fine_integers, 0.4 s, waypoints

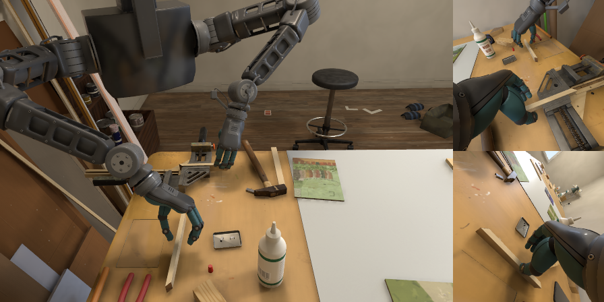R 603 -116 952, 33 -15 -93, 44 90 1, 36, tips 15 21 124, 21 72 126, 4 72 125, -12 73 122. L 374 93 960, -28 -24 -93, -88 45 15, 35, tips 15 -21 124, 21 -72 125, 4 -72 125, -12 -73 122. Camera 1089 -215 1520, -75 35 -56, 45 89 -4
60267,-11580,95168,6289,27058,-1099,3553,1531,2132,12415,2096,7180,12551,408,7190,12523,-1239,7270,12179,37431,9288,96032,14739,-23434,752,3538,1523,-2134,12435,2096,-7155,12526,415,-7191,12522,-1244,-7258,12172

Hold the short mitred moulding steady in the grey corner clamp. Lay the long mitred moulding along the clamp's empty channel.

62041,-13599,92875,6214,26768,-1247,2437,1531,2532,12415,2094,6450,12551,409,6459,12523,-1238,6538,12179,37395,9228,93824,14737,-23440,758,2350,1527,-2652,12435,2096,-6463,12525,416,-6457,12522,-1243,-6525,12172
